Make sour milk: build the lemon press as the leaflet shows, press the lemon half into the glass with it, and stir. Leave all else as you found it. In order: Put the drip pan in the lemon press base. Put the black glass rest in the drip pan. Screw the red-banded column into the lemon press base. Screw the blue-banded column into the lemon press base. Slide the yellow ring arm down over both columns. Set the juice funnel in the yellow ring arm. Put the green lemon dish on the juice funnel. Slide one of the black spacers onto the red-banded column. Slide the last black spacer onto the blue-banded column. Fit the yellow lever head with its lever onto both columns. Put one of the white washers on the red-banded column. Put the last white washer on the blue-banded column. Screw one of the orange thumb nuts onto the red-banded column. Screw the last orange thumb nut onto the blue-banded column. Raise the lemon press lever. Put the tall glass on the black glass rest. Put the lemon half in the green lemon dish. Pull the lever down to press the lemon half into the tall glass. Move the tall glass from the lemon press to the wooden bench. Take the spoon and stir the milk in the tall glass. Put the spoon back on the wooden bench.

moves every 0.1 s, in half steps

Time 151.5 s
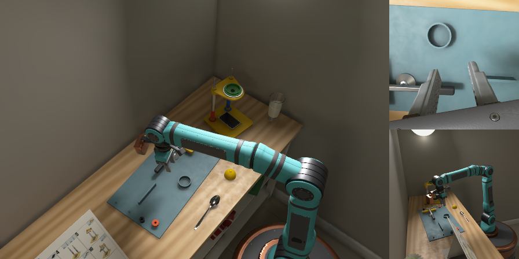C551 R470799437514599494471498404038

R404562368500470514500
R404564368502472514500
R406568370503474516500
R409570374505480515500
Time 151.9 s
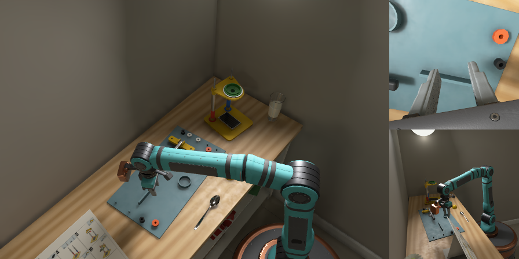C551 R454810416508600497487498401038

R415570383504488513500
R433564406504496511500
R452556433
R475534462
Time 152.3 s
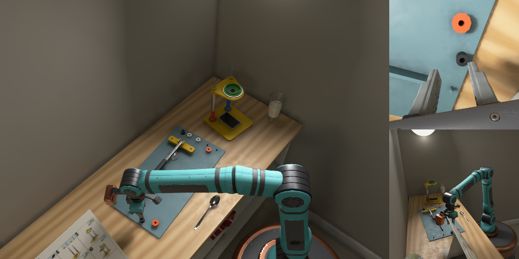C551 R442821399502600500493500400038

hold
hold
hold
R502498500500500502500
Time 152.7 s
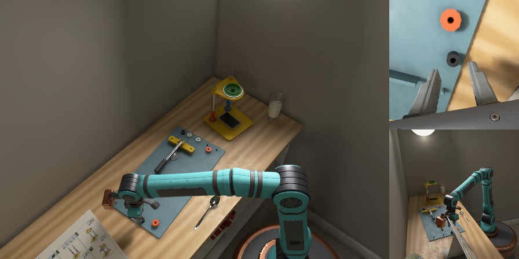C551 R440824397501600500492500400038

hold
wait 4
R502496502
hold
R504496501
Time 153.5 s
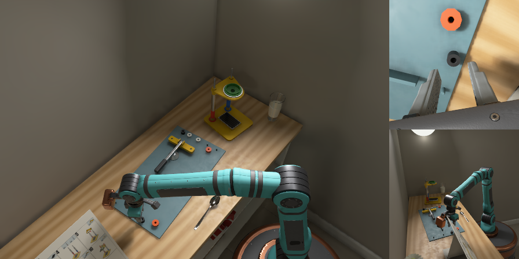C551 R440824397500600500492500400038

hold
hold
R502516500
R502536500
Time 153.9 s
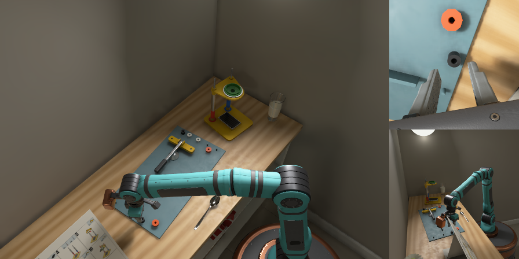C551 R440825397500600500492500400038

R504552499
R504554499
R504546499
R504538499
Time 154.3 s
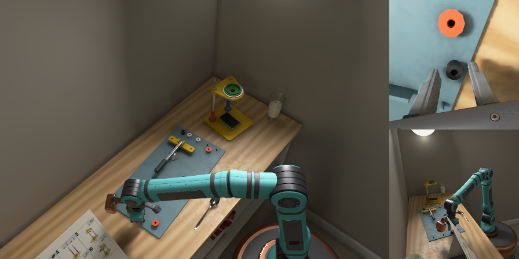C551 R440834397500600500492500400038

R502522500
hold
hold
hold
R502496500500500500471
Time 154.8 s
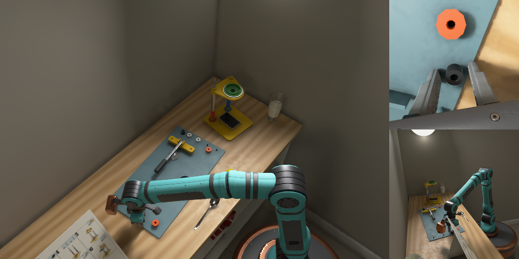C551 R440836397500600500492500400038

hold
hold
hold
R504498497
hold
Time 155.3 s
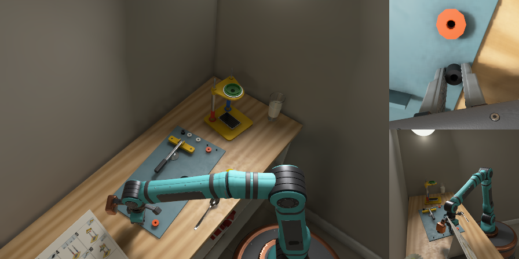C551 R440836397500600500492500400021

hold
hold
hold
R502474500
R503452504
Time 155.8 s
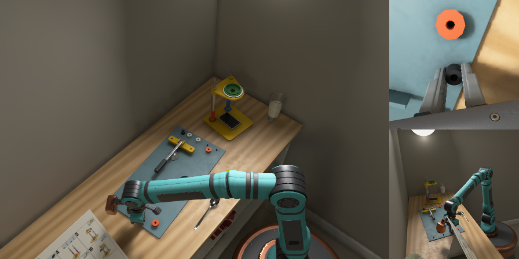C551 R440835397500600500492500400021

R513434518
R527430538498504502500
R548430569498514502500
R565428596498522502500
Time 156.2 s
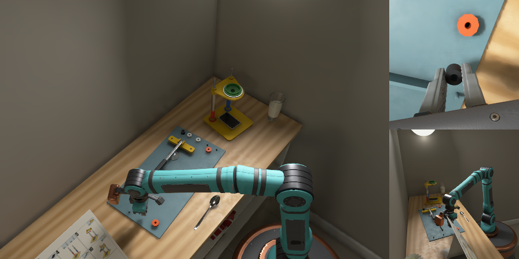C551 R445824404499600499488499401021

R577426619498528502500
R583426628498530500500
R583428630498530500500
R584428632498528500500
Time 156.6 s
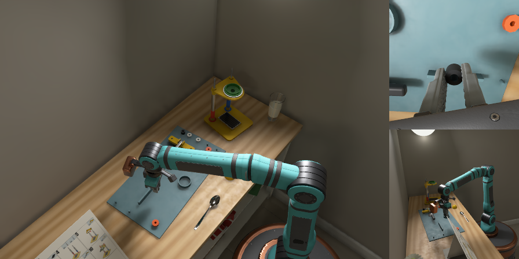C551 R458812425498600497472497404021

R584428632498528500500
R582428634500528500500
R582428634500528500500
R580428634500526500500
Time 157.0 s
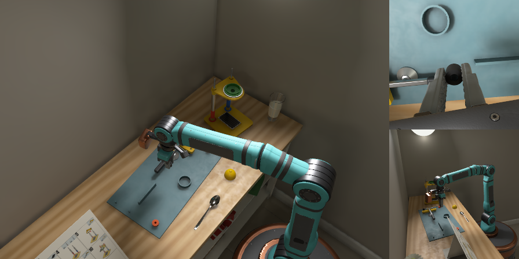C551 R471800448497600496456495410021

R580426636500526498500
R579428637500526498500
R579428637502526498500
R579428637502526498500
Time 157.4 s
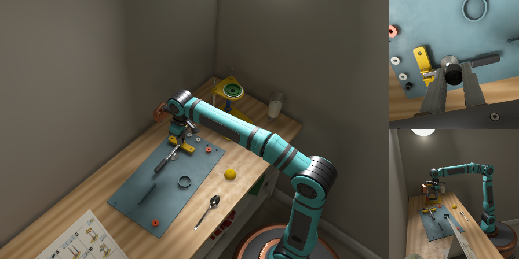C551 R484789470497600496443495418021

R579426637502528498500
R577428637502528498500
R577428639502528498500
R575428639501526496500
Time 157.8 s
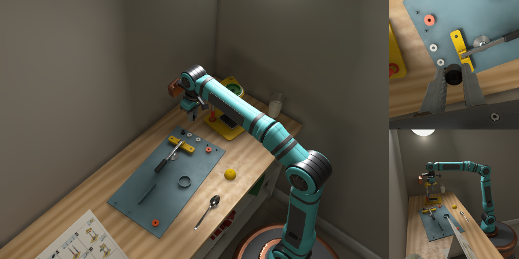C551 R496777493497600497431495428021

R575428641501528496500
R573430642501528496500
R573432642504530497500
R573434642504530497500
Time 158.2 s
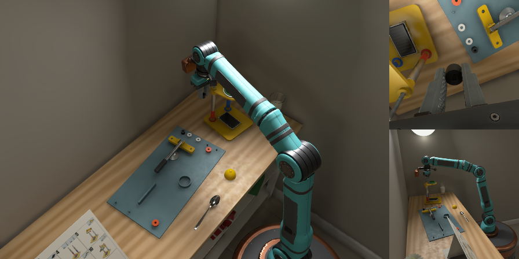C551 R508765517498600497420497440021

R571440640503530495500
R566450635503530495500
R554474610503526495500
R540494580504518497500
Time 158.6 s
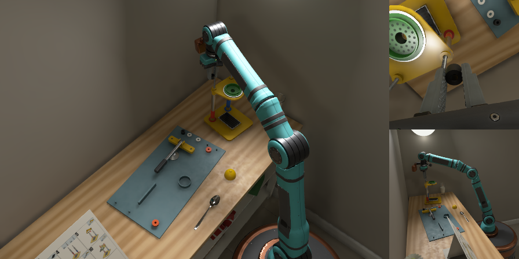C551 R518758538500600499411499454021

R522504543
R509504519
hold
hold
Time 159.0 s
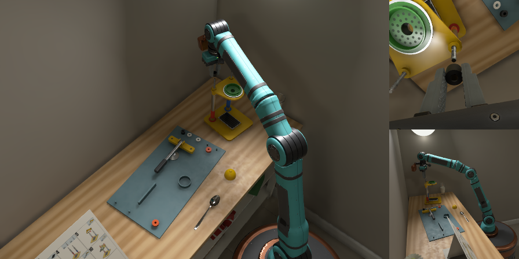C551 R520759542500600500410500456021

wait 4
R499498496
hold
hold
hold
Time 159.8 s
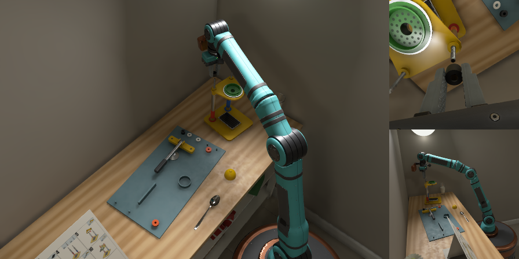C551 R520759542500600500410500456021

hold
R501498496
R503500493
R505502491
R504504489
R504504489
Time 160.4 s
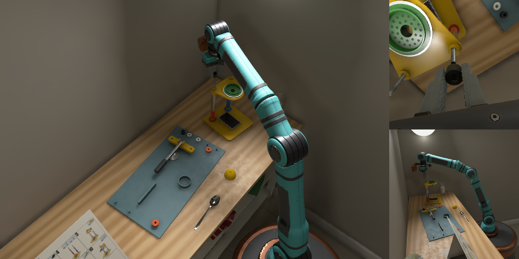C551 R520760541500600500410500456021

R504504489498500500500
R504504489
R503508493
R503510495
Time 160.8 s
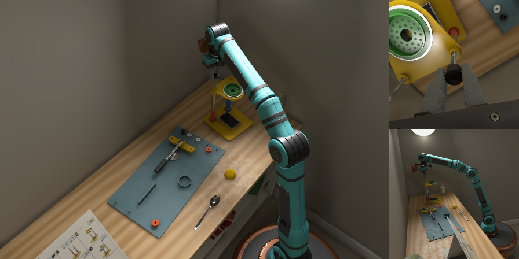C551 R521761540500600499410500456021

R502510498
R502510498
R502512498
R502512498
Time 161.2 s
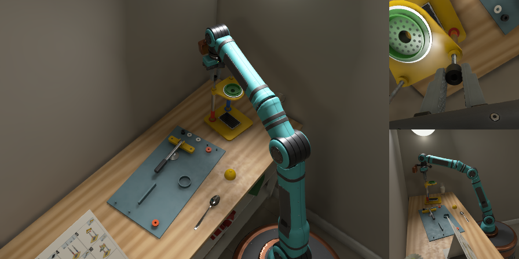C551 R521763539500600499410500456021

R502512498
R500512498
R500512498
R500512498
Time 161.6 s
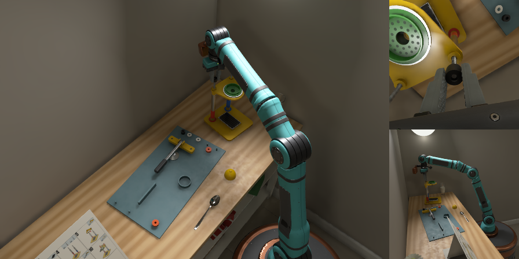C551 R521766539500600499410500456021

R502512498
R502512498
R502512498
R502512498
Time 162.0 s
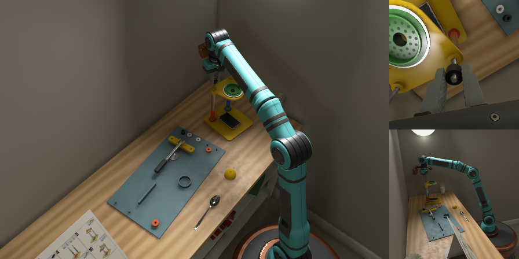C551 R521768539500600499410500456021

R502512498
R500512498
R500512498
R500512498
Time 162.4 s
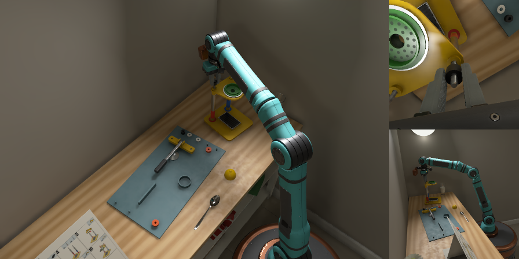C551 R521771539500600499410500456021

R502512498
R502512498
R502512498
R502512498
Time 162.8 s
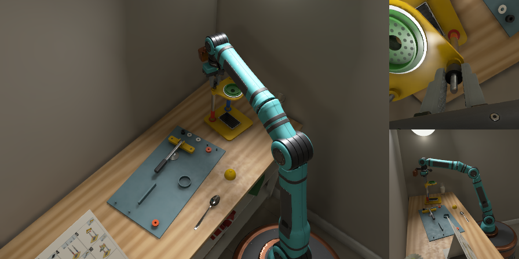C551 R521773539500600499410500456021

R502510498
R502510498
R502512498
R500510498
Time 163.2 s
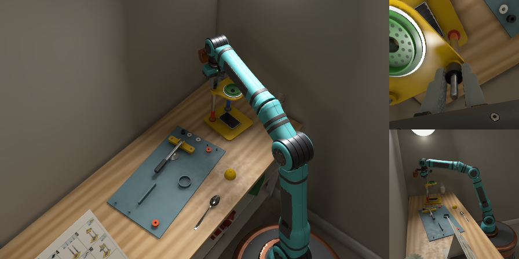C551 R521776539500600499410500456021

hold
hold
R502500498500500500513
hold
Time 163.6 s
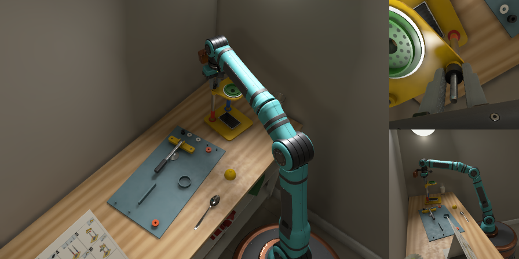C551 R521777539500600499410500456033

R502498498
hold
R500492498
R500474500
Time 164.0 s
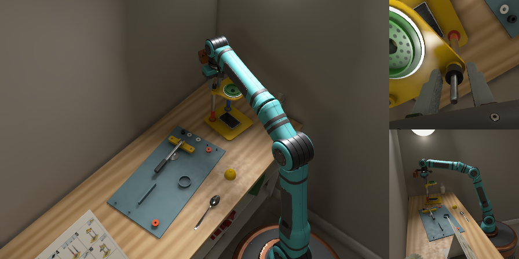C551 R521777539500600499410500456034

R502448498500500500504
R501420496
R501400492
R493396483502496502500
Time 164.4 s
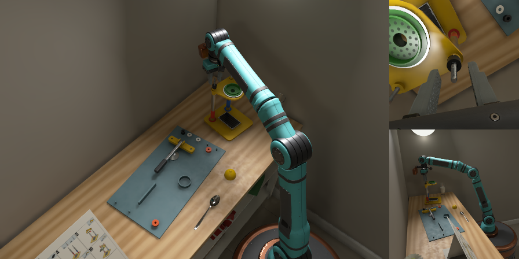C551 R521766539500600499410500456038

R483408471502494502500
R464452457503492504500
R446502446501490504500
R429560443500490502500
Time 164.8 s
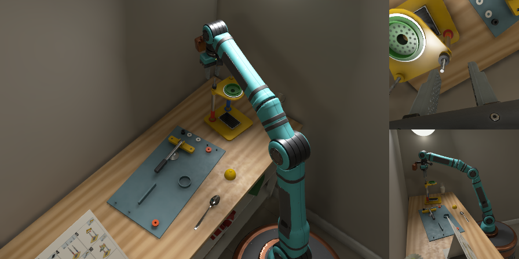C551 R516756533498600500412499453038

R417600445500490502500
R414624450500492500500
R417636456500494500500
R420640461500494500500
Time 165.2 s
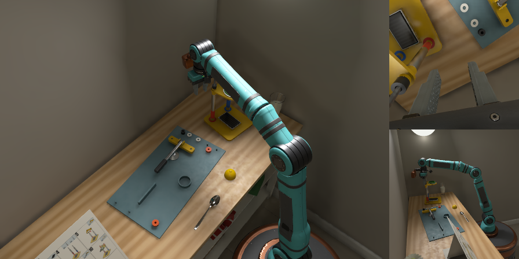C551 R502775525499600500414499448038

R425644464500494500500
R427644468500494500500
R432648471500496498500
R439646476500496498500
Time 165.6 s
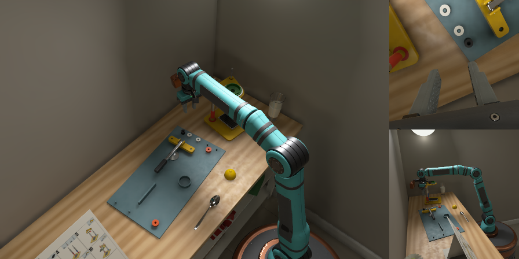C551 R489799520499600500416500446038

R448642481
R465618486500496500500
R480588491
R493550495
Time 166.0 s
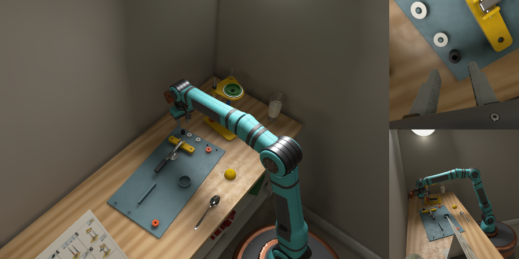C551 R482821517501600500417500444038

hold
hold
hold
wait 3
R504496501
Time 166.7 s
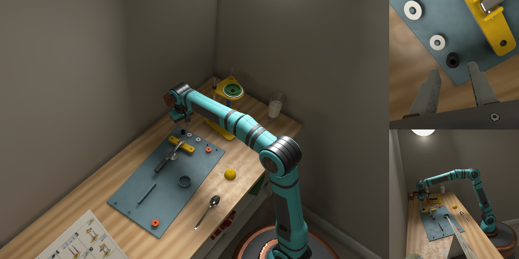C551 R481824517500600500417500444038

hold
hold
hold
hold
R502516500
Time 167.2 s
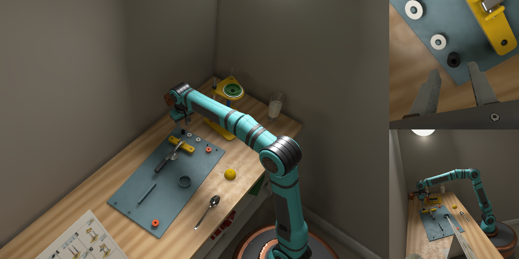C551 R482824517500600500417500444038

R502536502
R502552502
R502556502
R504548499
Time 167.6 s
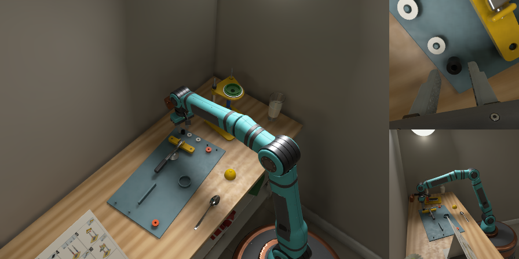C551 R482831517500600500417500444038

R502536500
R504522499
R502508500
hold
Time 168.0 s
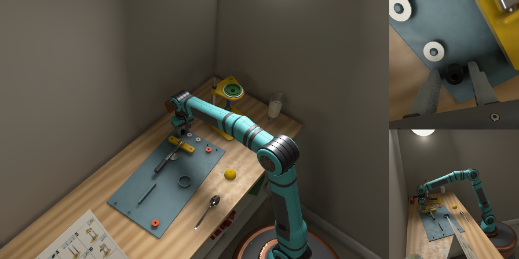C551 R482836518500600500417500444038

hold
R502496498500500500471
hold
hold
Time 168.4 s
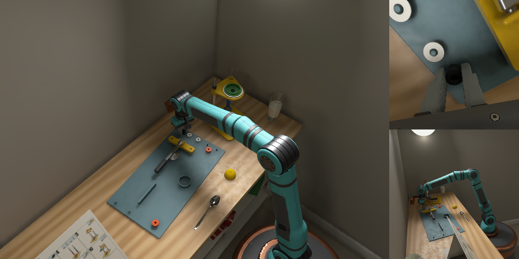C551 R482836517500600500417500444020

R502498500
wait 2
R502476500
R502452500
R503426504500502502500
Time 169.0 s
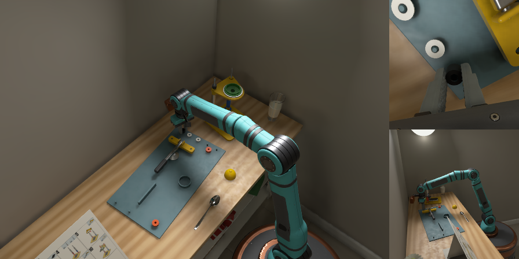C551 R482832518500600500417500444020

R506408511501506504500
R512388524501508506500
R520368535502512510500
R530356544502512512500
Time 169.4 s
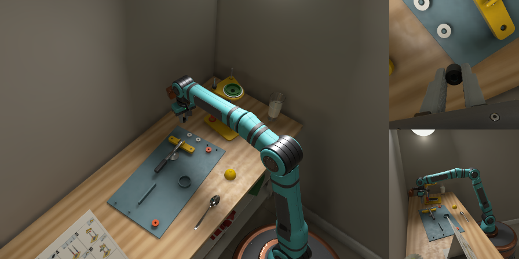C551 R484814522496600501415497448020

R537352550502514514500
R544354555500512512500
R551356558500514512500
R559360561500514510500
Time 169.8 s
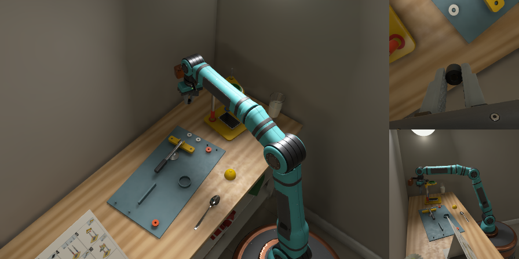C551 R491789531489599501411491455020

R567366561499514508500
R578372564499514506500
R589380566499514504500
R601390568498516500500
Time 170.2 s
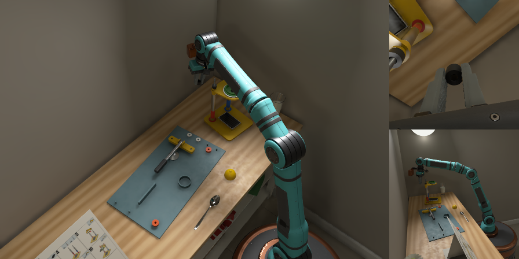C551 R503768542485599502408487462020

R613404568497516494500
R623422568496518490500
R635440566495518485500
R639466563497520482500
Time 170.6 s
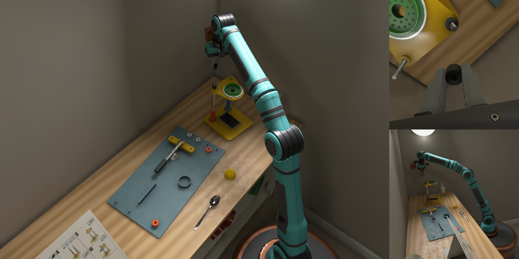C551 R524755553491600501404491472020

R636492556497518480500
R610514540497514484500
R579526525498510488500
R542524511499506492500
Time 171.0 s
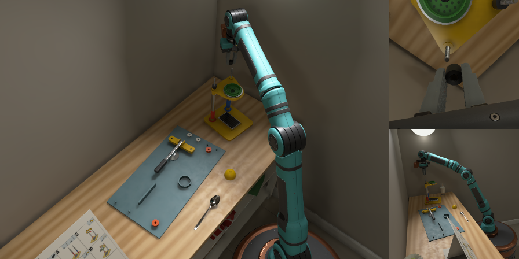C551 R541758560498600500402498480020

hold
hold
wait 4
R497498496
R497498494
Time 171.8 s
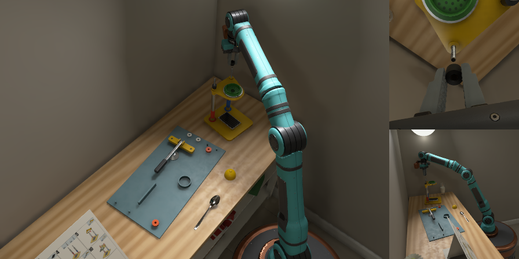C551 R542759561500600500402500481020

hold
hold
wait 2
R501498496
R501500494
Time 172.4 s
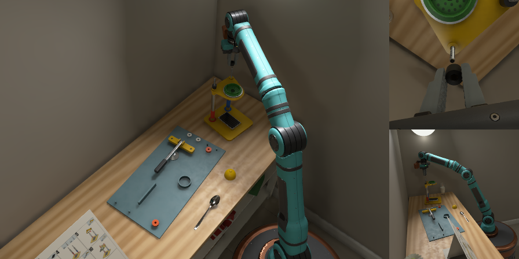C551 R542759561500600500402500481020

R502502489
R502504487
R502504487
R502506487
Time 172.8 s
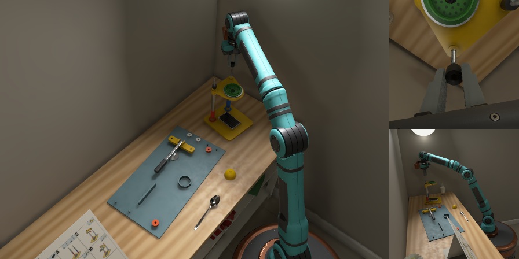C551 R542760559500600500402500481020

R500506490
R501508492
R501510496
R502512498
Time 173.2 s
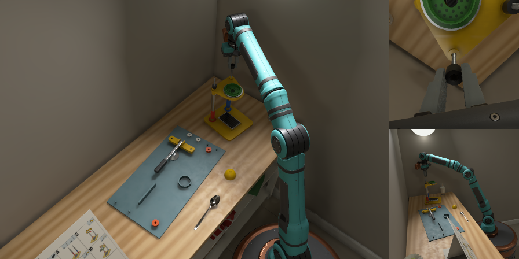C551 R543762558500600500402500481020

R500512498
R499510496
R499512496
R499512496
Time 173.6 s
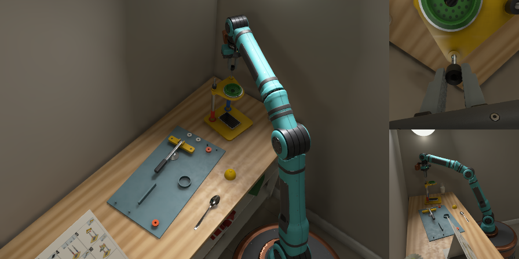C551 R543764558500600500402500481020

R500512498
R500512498
R500512498
R502512498
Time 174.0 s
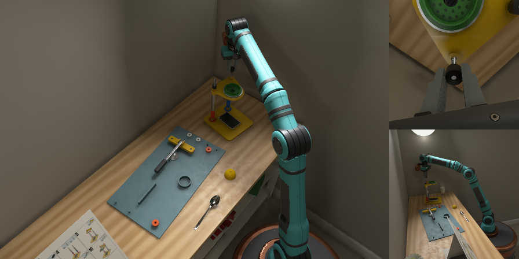C551 R543767558500600500402500481020

R502512498
R500512498
R500512498
R500512498
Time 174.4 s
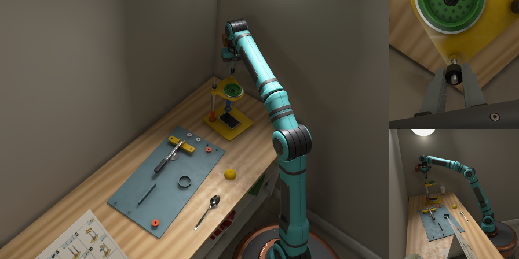C551 R543769558500600500402500481020

R500512498
R499510496
R499510496
R499510496
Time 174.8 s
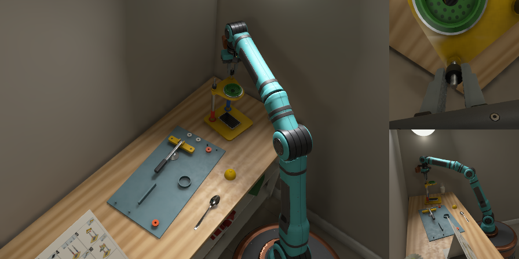C551 R543771558500600500402500481020

R502512498
R500512498
R500512498
R500512498
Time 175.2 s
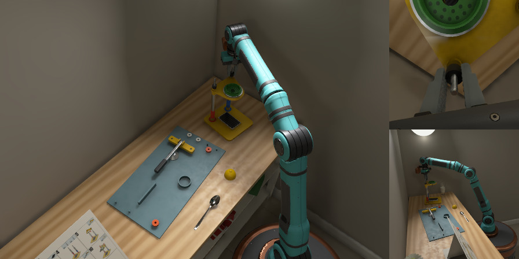C551 R543774558500600500402500481020

R499512496
R501512496
R501508496
hold
